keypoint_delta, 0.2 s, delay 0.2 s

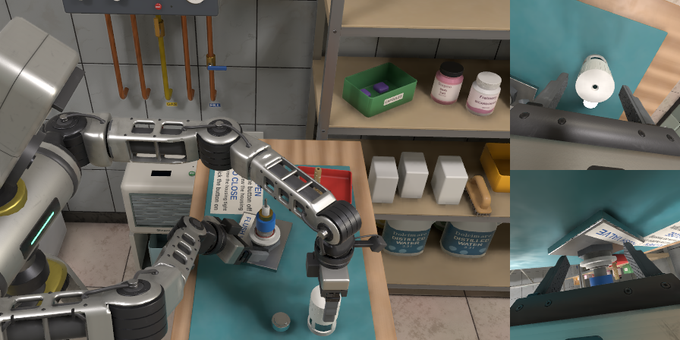R -4 970 829, 58 66 48, -64 0 77, 88. L 148 910 646, 0 100 0, 2 0 -100, 83. Base. Camera 1018, 1 67 74, 100 -1 0

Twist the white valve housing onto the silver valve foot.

R500500500 L500535499500501501500501501 B500500500
